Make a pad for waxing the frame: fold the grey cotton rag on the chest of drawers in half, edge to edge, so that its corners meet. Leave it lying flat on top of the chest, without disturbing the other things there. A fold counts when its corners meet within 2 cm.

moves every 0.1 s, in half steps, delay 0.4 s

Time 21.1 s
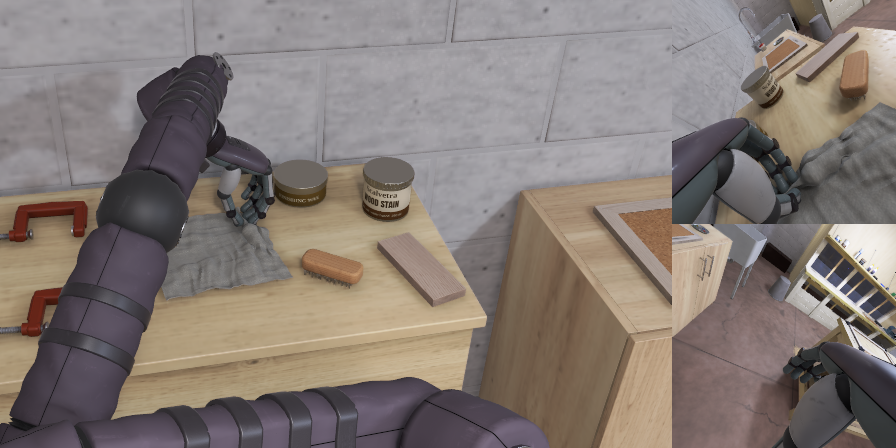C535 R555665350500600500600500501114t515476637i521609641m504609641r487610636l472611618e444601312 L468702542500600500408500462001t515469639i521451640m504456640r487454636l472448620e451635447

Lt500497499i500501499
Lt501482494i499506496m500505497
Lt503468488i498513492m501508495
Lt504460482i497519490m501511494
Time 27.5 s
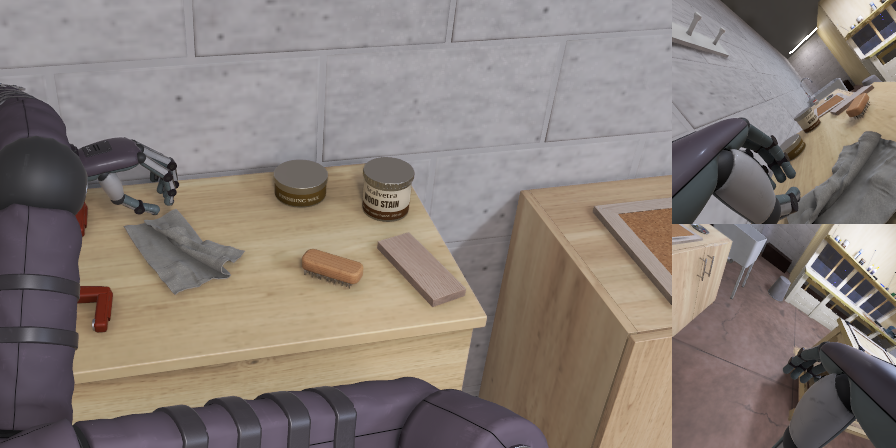C535 R555665350500600500600500501114t515476637i521609641m504609641r487610636l472611618e444600312 L437688530546586522422551462015t515471639i521442640m504440640r488442636l473439620e429620438

L574506477488512535500
L570508478490512534500
L559508480490512531500
L547508484491510526500
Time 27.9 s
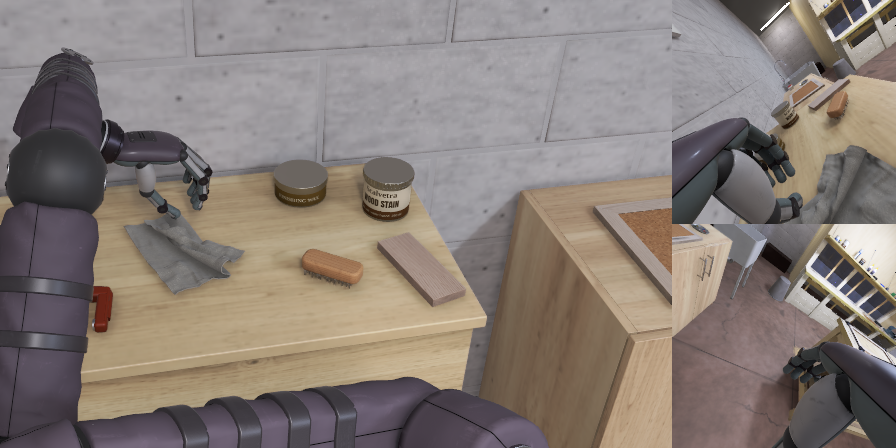C535 R555665350500600500600500501114t515476637i521609641m504609641r487610636l472611618e444600312 L449688526527596511411529465020t515475640i521440640m504440641r488440636l473437620e436615433

L531506488495506518500
L519504492498504511500
L508500494499502506500
hold
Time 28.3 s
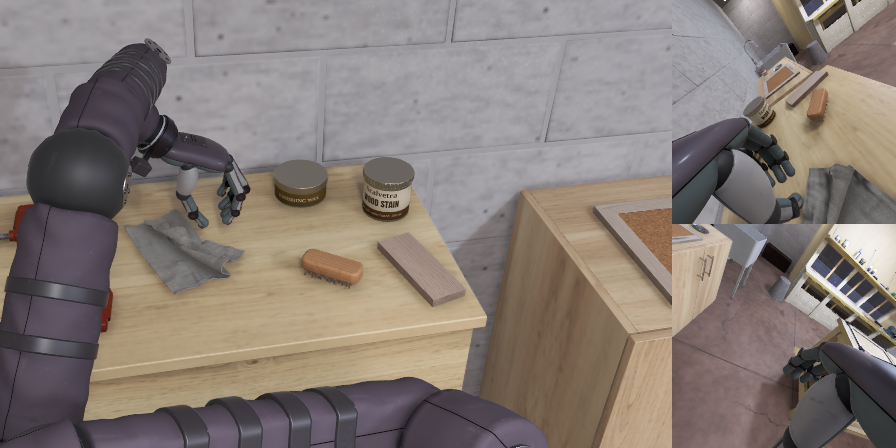C535 R555665350500600500600500501114t515476637i521609641m504609641r487610636l472611618e444600312 L460690523507600502405507470020t515475640i521440640m504440641r488440636l473437620e442614431

L500498497
hold
hold
L499504498500498500500
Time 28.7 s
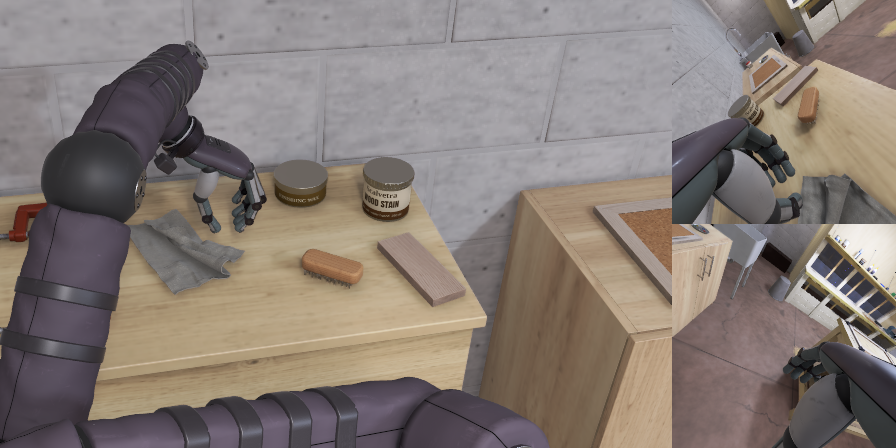C535 R555665350500600500600500501114t515476637i521609641m504609641r487610636l472611618e444600312 L464691522500600500404500473020t515475640i521440640m504440641r488440636l473437620e444614431

L500512500500496500500
L500526500500492500500
L501536502500492500500
L502544499500492500500
L500544500
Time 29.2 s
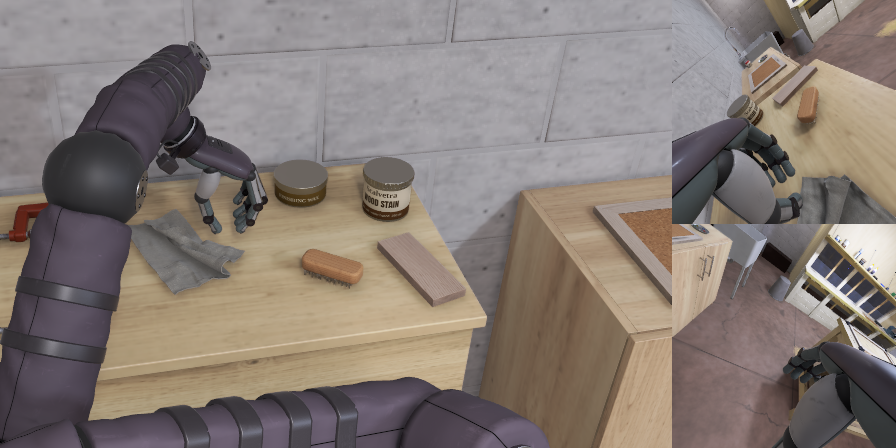C535 R555665350500600500600500501114t515476637i521609641m504609641r487610636l472611618e444600312 L464692522500600500404500472020t515475640i521440640m504440641r488440636l473437620e444614431

L499536498
L499524498
hold
hold
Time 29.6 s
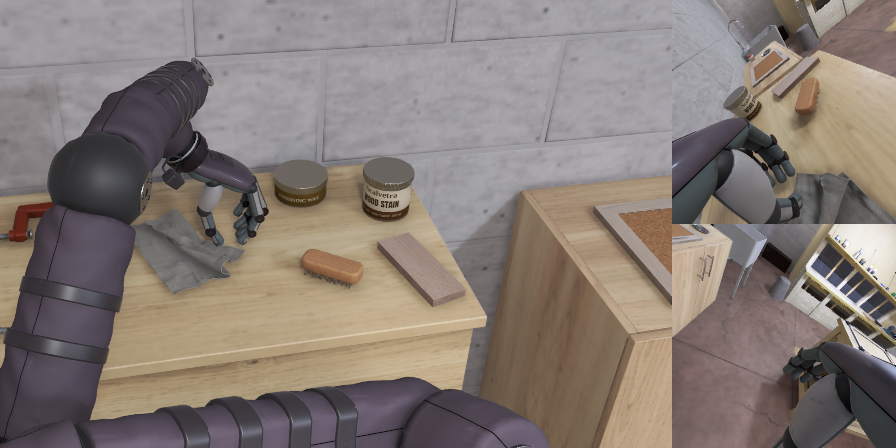C535 R555665350500600500600500502114t515476637i521609641m504609641r487610636l472611618e444600312 L464699522500600500405500467020t515475640i521440640m504440641r488440636l473437620e445616432

hold
Lt500495500i500504501m500505500r500505500l500504500
hold
Li500504500m500505500r500505500l500504500
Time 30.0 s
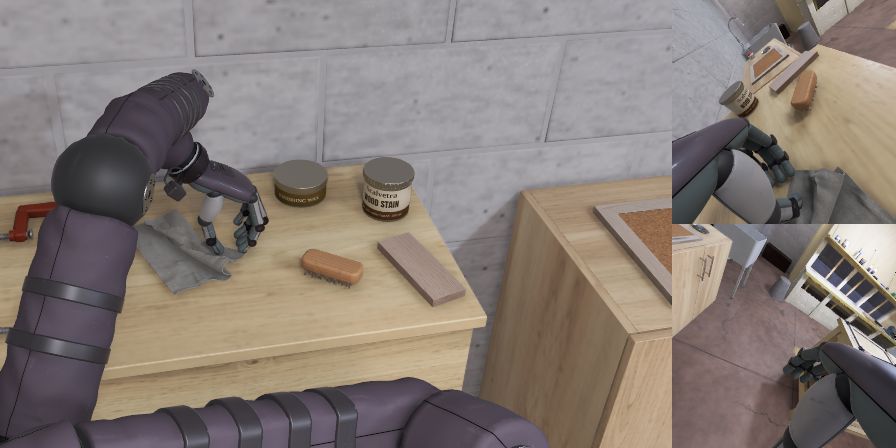C535 R555665350500600500600500501114t515476637i521609641m504609641r487610636l472611618e444600312 L464702522500600500405500467020t515475639i521441640m504440641r488440636l473437620e446616433

Lt500496500i500505500m500505500r500505500l500504500
Lt500496500i500505500m500505500r500505500l500504500
Lm500505500r500505500l500504500
Lt500496500i500504500m500505500r500505500l500504500
Lt500496500i500504500m500505500r500505500l500504500
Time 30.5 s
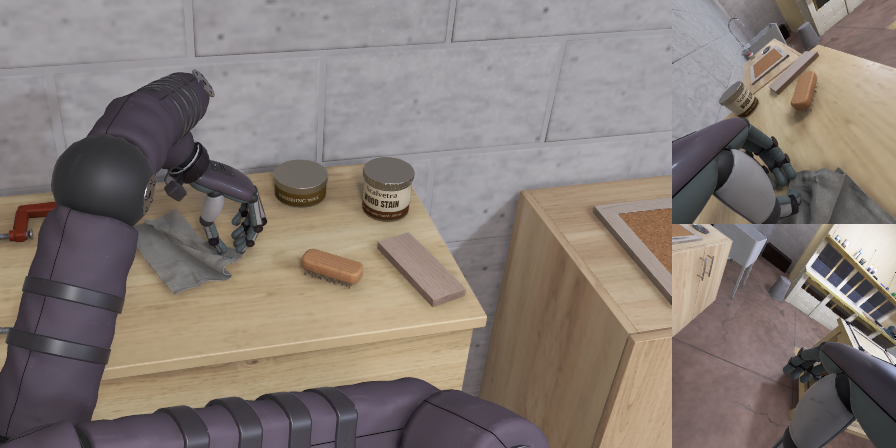C535 R555665350500600500600500501114t515476637i521609641m504609641r487610636l472611618e444601312 L464702522500600500405500467010t515471639i521446640m504446641r488446636l473442620e446616433

Lt500495500i500504500m500505500r500505500l500504500
Lt500495500i500504500m500505499r500505500l500504500
Lt500495500i500504500m500504499r500504500l500504500
Lt501500500i500505500m500504499l500505500
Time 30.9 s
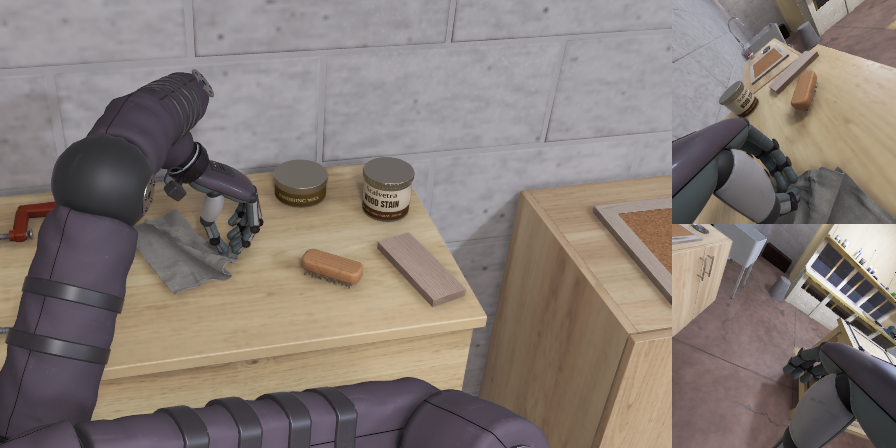C535 R555665350500600500600500502114t515476637i521609641m504609641r487610636l472611618e444601312 L464702522500600500405500467001t515468640i521452640m504453641r487452636l473447620e446616433

Lt501491497i500504498m500503498l500504500
Lt503476491i498511494m500507496
Lt504463484i497516490m501511494
Lt505461482i497519489m501511494
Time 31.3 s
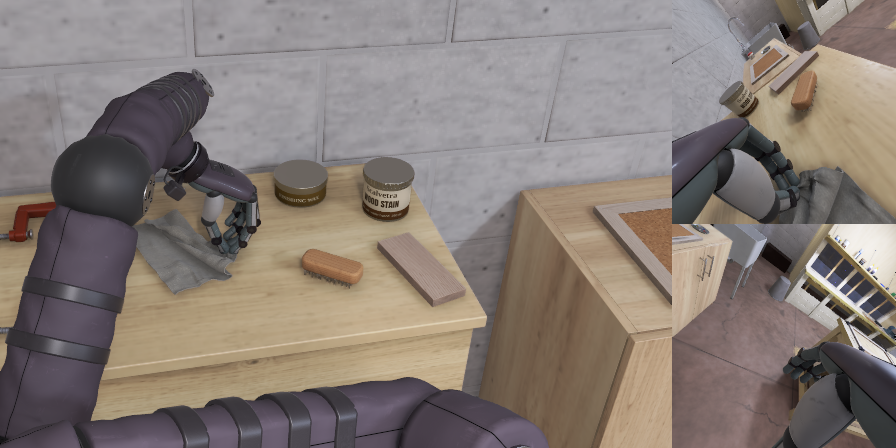C535 R555665350500600500600500501114t515476637i521609641m504609641r487610636l472611618e444601312 L464702522500600500405500467000t515467640i521455641m504455641r487458636l473453621e446616433

hold
L497498495500500497500m500512493
L497492495503500493500
L493480493505496487500
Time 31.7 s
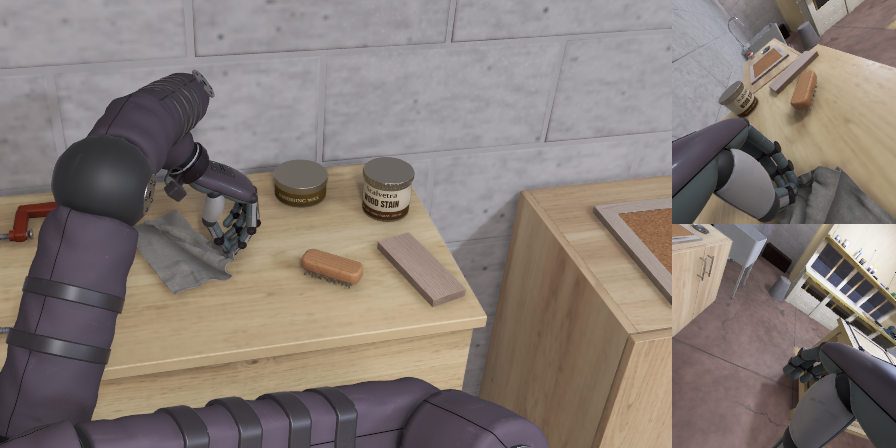C535 R555665350500600500600500501114t515476637i521609641m504609641r487610636l472611618e444601312 L464702522500600500405500467000t515460638i523457639m505456641r487458636l473455620e446617433

L489466488506494481500i496520489
L483458483509490474500
L478460476513488469500
L476464473514484468500
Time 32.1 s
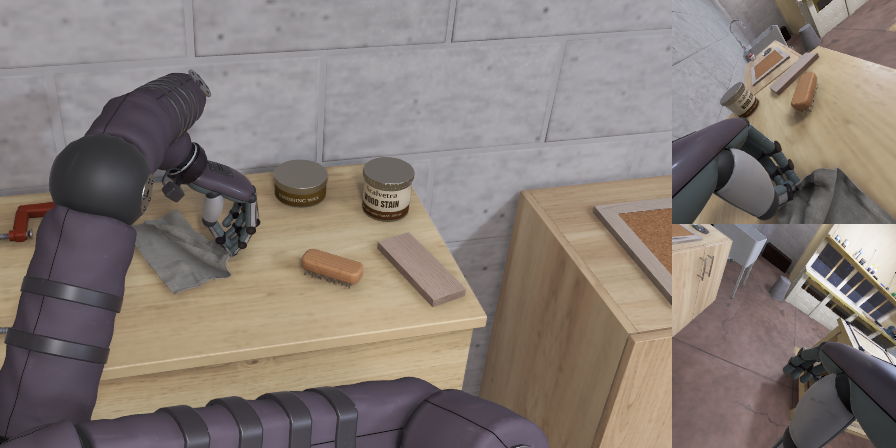C535 R555665350500600500600500501114t515476637i521609641m504609641r487610636l472611618e444601312 L464702522502600501406502467000t514458638i522456640m504456641r487458636l473455620e445616432

L474470470514482468500
L474476467514480468500
L471482466515478470500m501513494
L475488468514480475500
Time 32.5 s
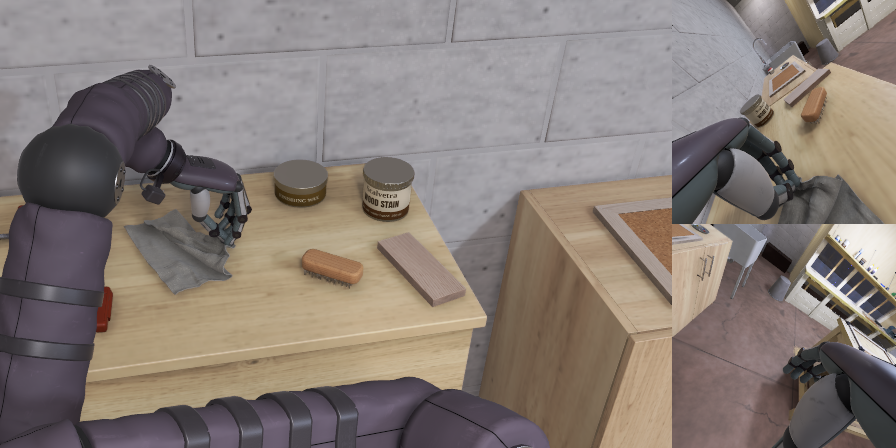C535 R555665350500600500600500501114t515476637i521609641m504609641r487610636l472611618e444600312 L462695519520598509410522461000t514457638i522455641m504456641r487458636l473455620e438610426

L479492473512484479500t506469484
L485494479507490485500t506479489m502507496
L490496485505492489500t506486492i497513493m501503498
Lt506486492
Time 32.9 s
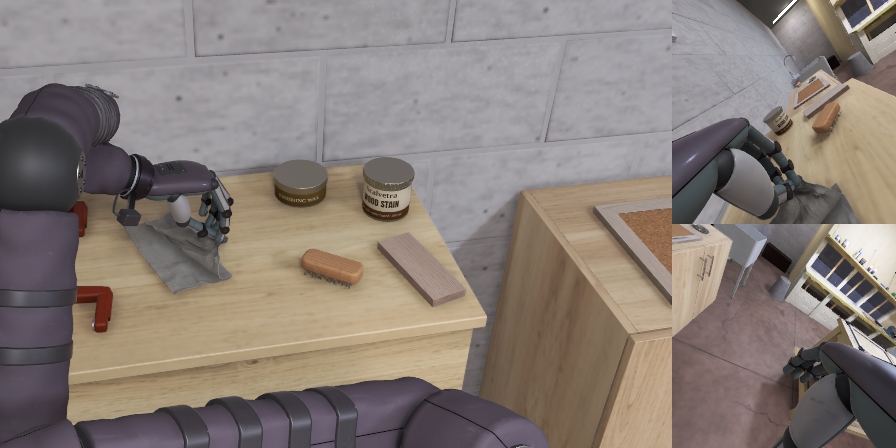C535 R555665350500600500600500501114t515476637i521609641m504609641r487610636l472611618e444600312 L458691514535591522422541453000t513448634i521459639m502461639r487458636l473455620e432604418

Lt502520508i501492504m500490504r500498500l500498500
Lm500489504r500496500l500496500
hold
Li500494502
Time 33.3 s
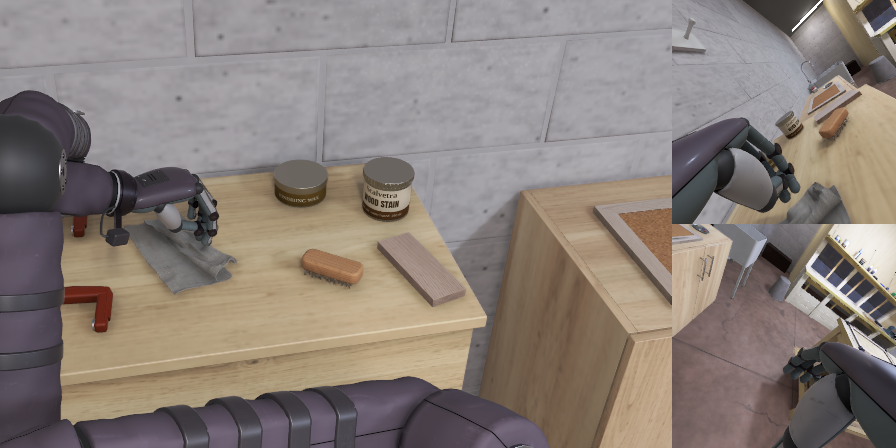C535 R555665350500600500600500501114t515476637i521609641m504609641r487610636l472611618e444600312 L457690512540588527428548451000t514440631i520465636m504466636r487458636l473455620e430603416

Lt499519506i501494503
Lm499491505
Lt498519505i502494504
Lt498518505i502494504
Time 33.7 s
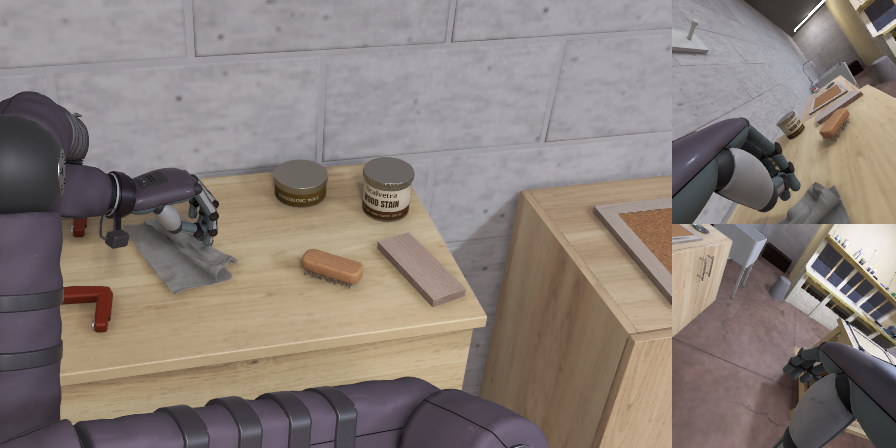C535 R555665350500600500600500502114t515476637i521609641m504609641r487610636l472611618e444600312 L457690512540588527428548451000t515444632i521461639m504464636r487454636l473451621e430603416

Lt498517505i503494505m499490505
Lt497516505
Lt497515504
Li502495503m499490505
Lt496513503
Li503495503
Lt496512503i503496503
Lt495512503i503495503
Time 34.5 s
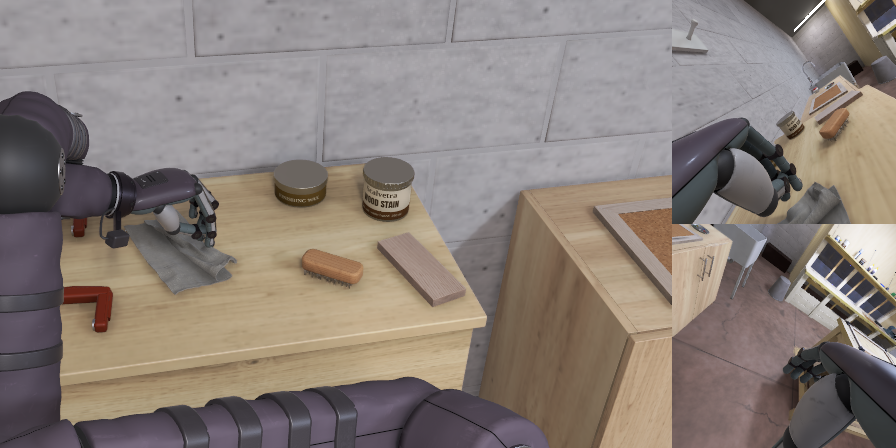C535 R555665350500600500600500501114t515476637i521609641m504609641r487610636l472611618e444600312 L457690512540588527428548451000t515446631i523461642m505465634r487454636l473451621e430603416

L499498498501504502500t495515504i503493503m498486506r500497500l500497500
L499498498500508503500t495524505i504484503m498484505r500490500l500492500
L503498500496516508500t494531505i503479502m498479506r500484500l500487500
L504496502494522512500t495528504i502485500m499479504l500490500
L507494503493530517500t499514502i498489499m501486502r500492500l500491500
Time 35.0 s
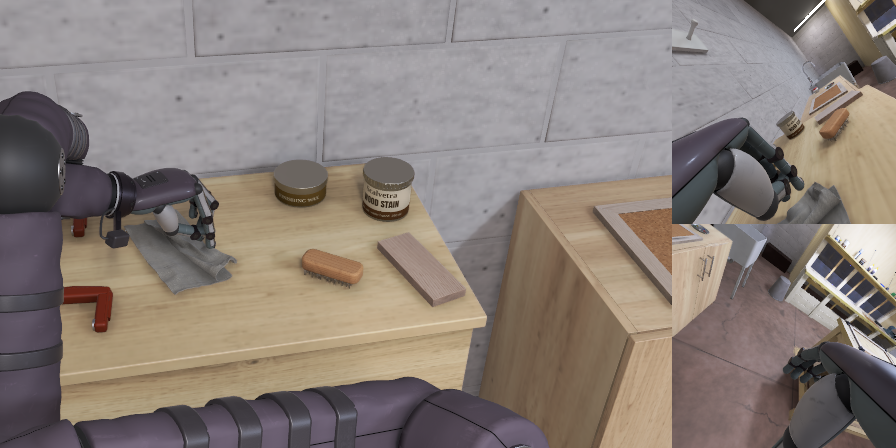C535 R555665350500600500600500502114t515476637i521609641m504609641r487610636l472611618e444600312 L457690512540588527428548451000t515448630i524460644m505465634r487454636l473451620e430603416

L508494504492536520500i498494498r500497500l500494500
L511496505492540520500t502501502i497496498l500496500
L511496505492540520500t502500502i498500498
L510498503493540522500i498501498
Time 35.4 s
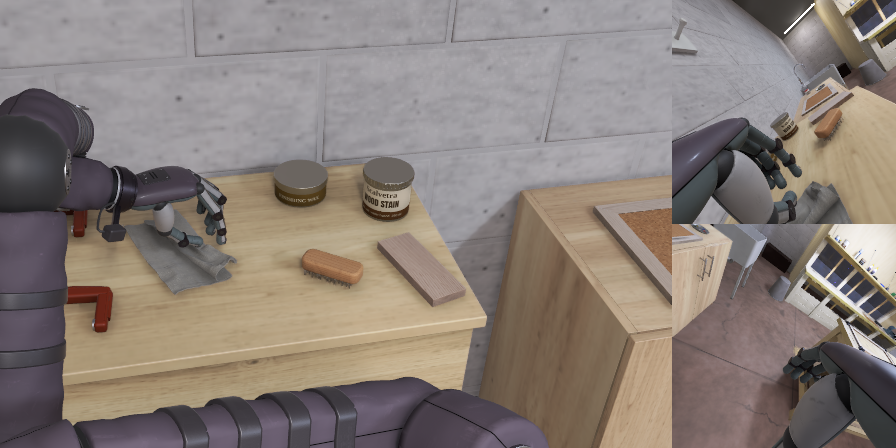C535 R555665350500600500600500501114t515476637i521609641m504609641r487610636l472611618e444600312 L457690512538590521421543457021t510478635i528441645m503442640r487438636l473438621e432605419

L510498503495540521500t502499501i498501498
L510498500498542521500
L511500502499542520500
L511500502501542522500t501500501i499500500
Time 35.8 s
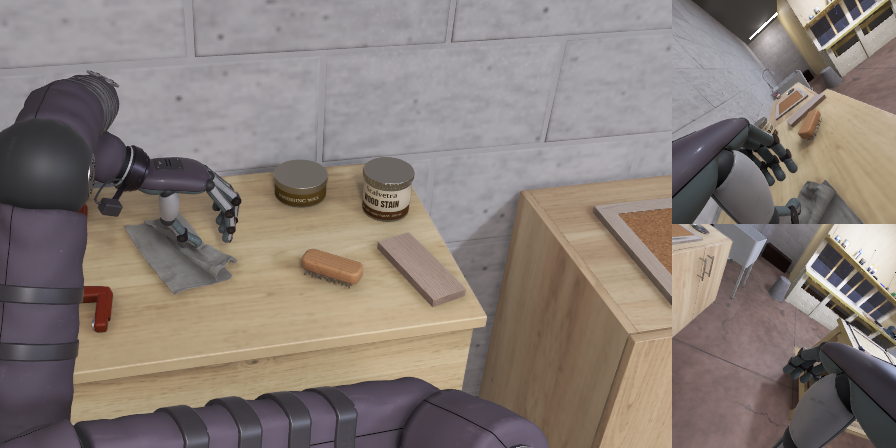C535 R555665350500600500600500501114t515476637i521609641m504609641r487610636l472611618e444600312 L459690512530595508408531476028t512480638i524437643m504437641r487437636l473434621e436610426

L513504501502540520500
L512504499504540519500t501500501i499500499
L513504498504542519500
L512504499507542520500
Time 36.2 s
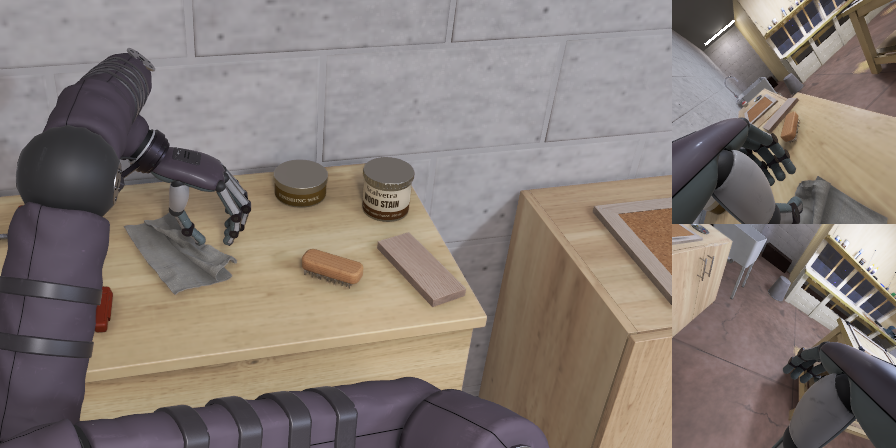C535 R555665350500600500600500501114t515476637i521609641m504609641r487610636l472611618e444600312 L460690512518598500402518501027t514479638i522437641m504437641r487437636l473434621e440615433

L513506498507542520500
L512506499507538517500
L510506498506534515500
L508502497505526511500
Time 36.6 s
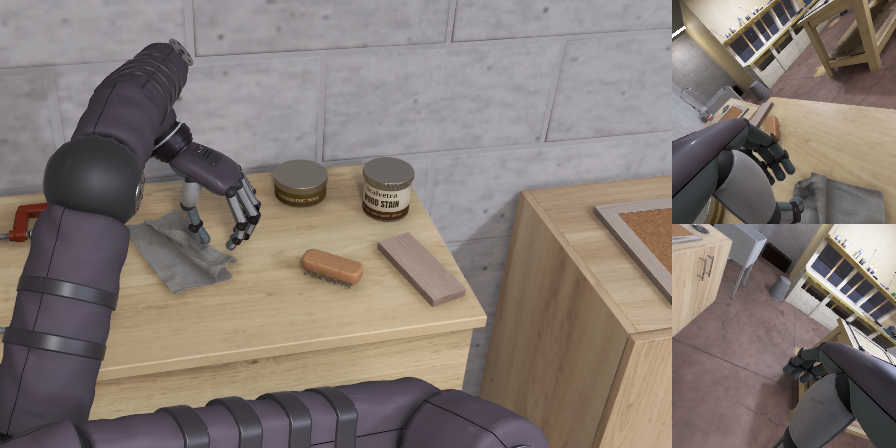C535 R555665350500600500600500501114t515476637i521609641m504609641r487610636l472611618e444600312 L462691513506600499404506526027t514479640i521437640m504437641r487437636l473434621e444620437

L505502497503518508500
L500498497502510506500
L499498498
hold
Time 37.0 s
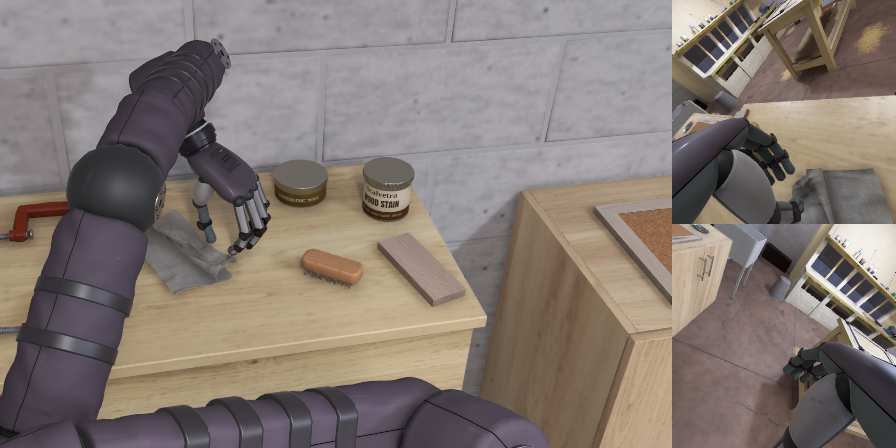C535 R555665350500600500600500501114t515476637i521609641m504609641r487610636l472611618e444600312 L463693513495600503412494548027t515479640i521437640m504437641r487437636l473434621e448623438

hold
L499502498
L499508498
L499518498
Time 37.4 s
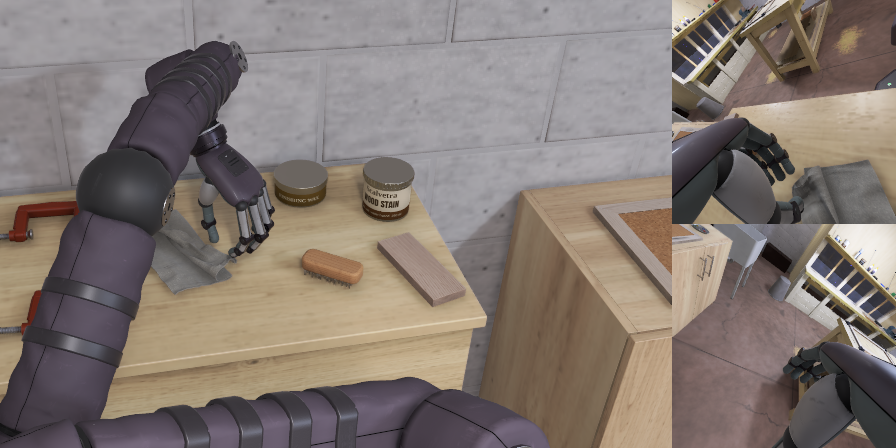C535 R555665350500600500600500501114t515476637i521609641m504609641r487610636l472611618e444600312 L464693513492600505416491553027t515479640i521437640m504437641r487437636l473434621e449624439

L499524498
L499528498
L499528498
L499524498
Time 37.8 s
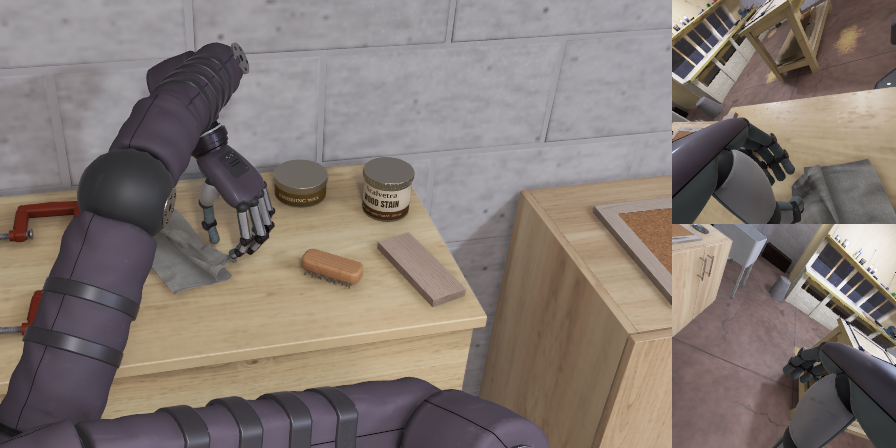C535 R555665350500600500600500501114t515476637i521609641m504609641r487610636l472611618e444600312 L464695513492600505416491553027t515479640i521437640m504437641r487437636l473434621e449624439

L499516498
L499506498
hold
hold
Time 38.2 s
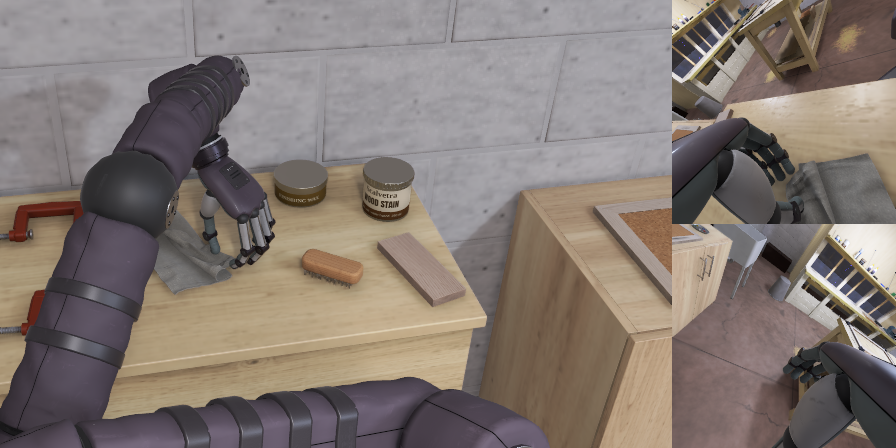C535 R555665350500600500600500501114t515476637i521609641m504609641r487610636l472611618e444600312 L464700513492600504416491553027t515479640i521437640m504437641r487437636l473434621e450625440

Lt500495500i500504500m500505500r500505500l500505500
hold
Lt500495500i500504500m500505500r500505500l500505500
Lt500496500i500504500m500505500r500505500l500505500
Lt500496500i500504500m500505500r500505500l500505500
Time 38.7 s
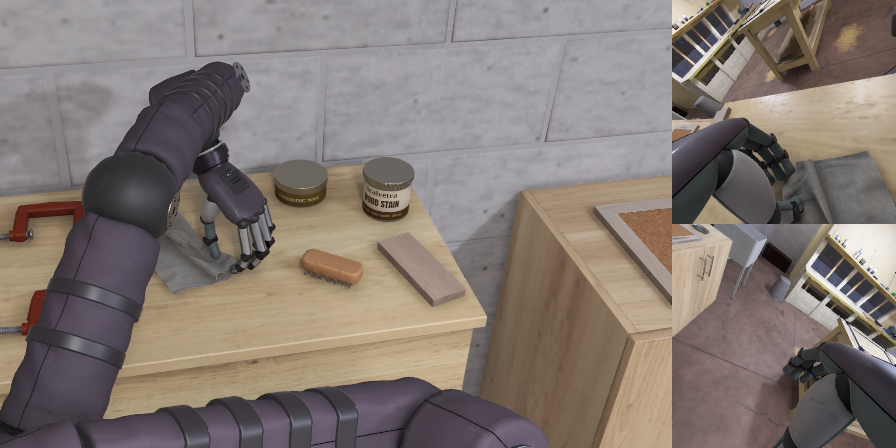C535 R555665350500600500600500501114t515476637i521609641m504609641r487610636l472611618e444600312 L464701513492600505416491553026t515478640i521438640m504438641r487437636l473435621e450626440

Lt500496500i500504500m500505500r500505500l500505500
Lt500496500i500504500m500506500r500505500l500505500
Lt500496500i500504500m500505500r500505500l500505500
Lt500496500i500505500m500506500r500505500l500505500
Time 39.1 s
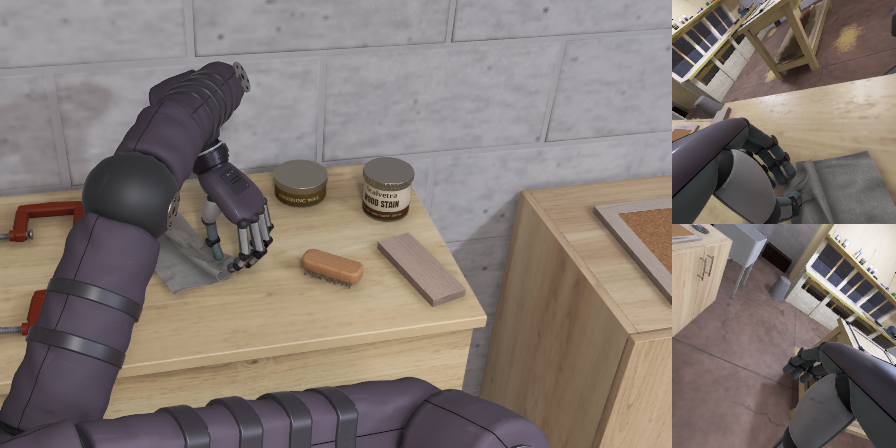C535 R555665350500600500600500501114t515476637i521609641m504609641r487610636l472611618e444600312 L464701513492600505416491553013t515472640i521444640m504445641r487445636l473442621e450625440

Lt500495500i500505500m500506500r500505500l500505500
Lt500495500i500505500m500506500r500505500l500505500
Lt500495500i500505500m500505500r500505500l500505500
Lt500495500i500506500l500504500
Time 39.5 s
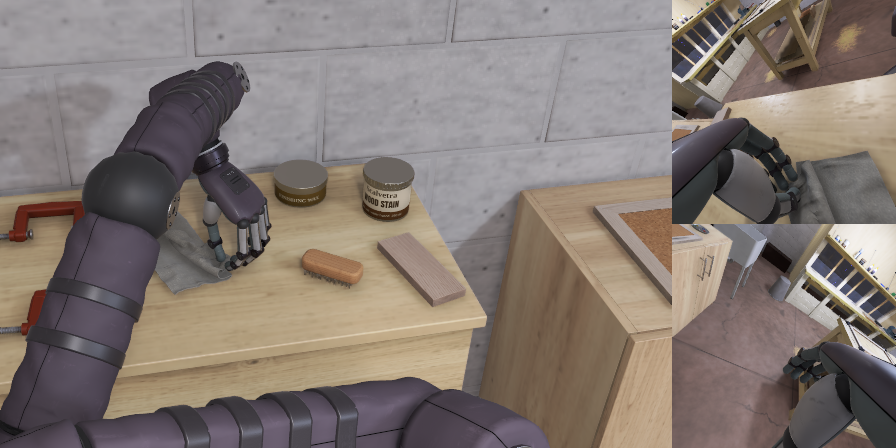C535 R555665350500600500600500501114t515476637i521609641m504609641r487610636l472611618e444600312 L464701513492600505416491553002t515467640i521449640m504452641r487451636l473448621e450625440

Lt500494499i499507499
Lt501496499i499503499m500502499
Lt501490497i498506497m501503498
Lt502484494i498509495m501505497
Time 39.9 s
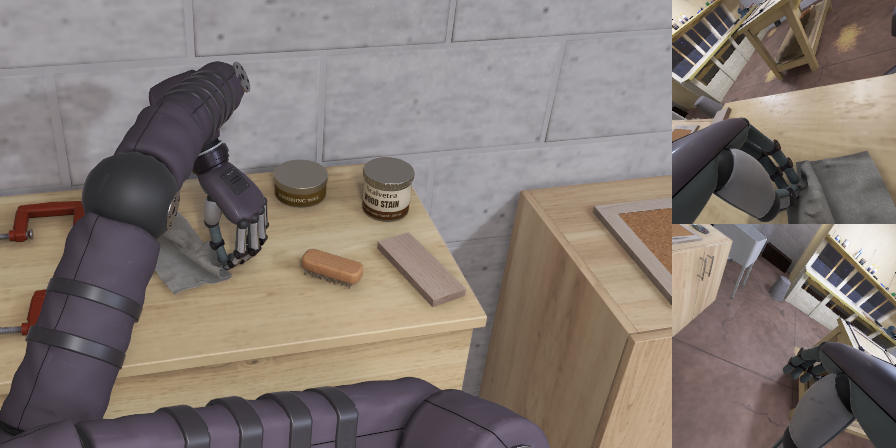C535 R555665350500600500600500501114t515476637i521609641m504609641r487610636l472611618e444600312 L464701513492600505416491553000t515465640i522453642m504457641r487457636l473454621e450625440

Lt503481493i498511494
Lm500505497
L498494497500498497500
L498490497498496494500
L495482496496490491500
L492476496495484489500
L488472494492476486500
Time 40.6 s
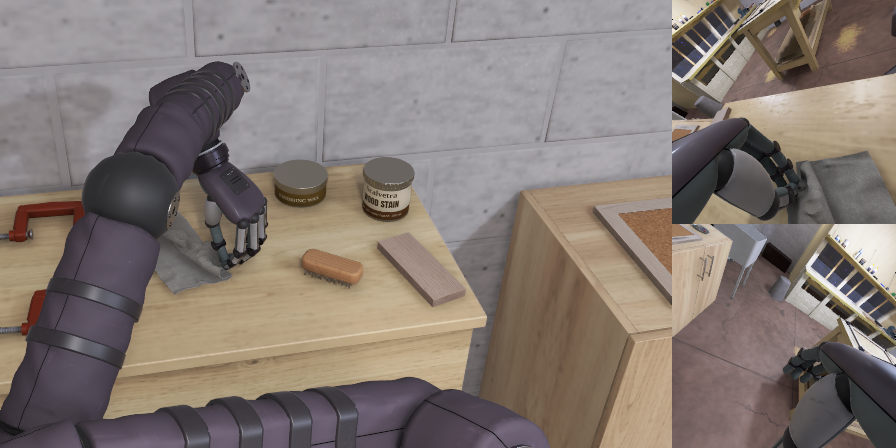C535 R555665350500600500600500501114t515476637i521609641m504609641r487610636l472611618e444600312 L464701513492600505416491553000t514462640i521453642m504458641r487457636l473455621e450625440

L487472492493472483500
L486476490492468481500e480482489
L485480489493466483500
L485486489494470485500
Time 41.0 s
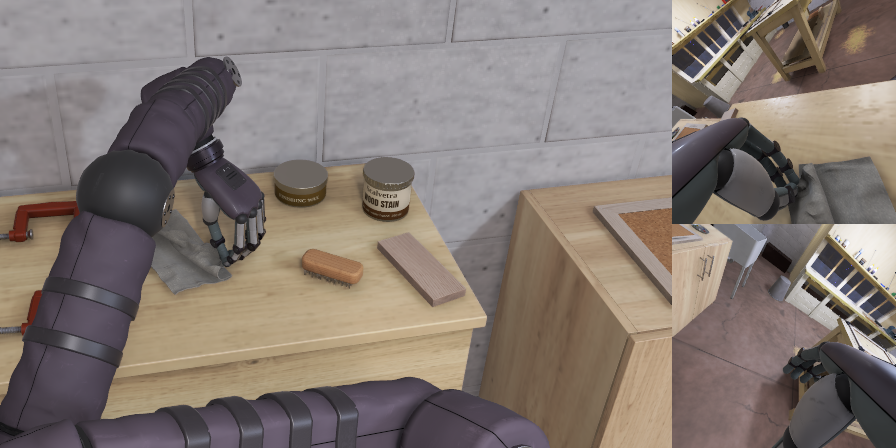C535 R555665350500600500600500501114t515476637i521609641m504609641r487610636l472611618e444600312 L464698513497600502412497547000t514462640i521453642m504458641r487457636l473455621e447624439

L488488489496474488500
L490492492499482491500
L494492495498488494500
hold
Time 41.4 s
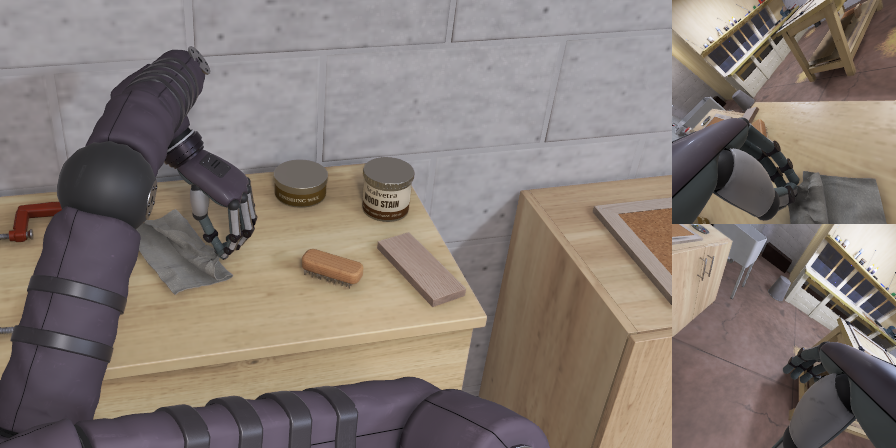C535 R555665350500600500600500501114t515476637i521609641m504609641r487610636l472611618e444600312 L462694511508600498405508529000t514462640i521453642m504458641r487457636l473455621e443620437

hold
hold
L498498497502496499500
L497496495500492497500
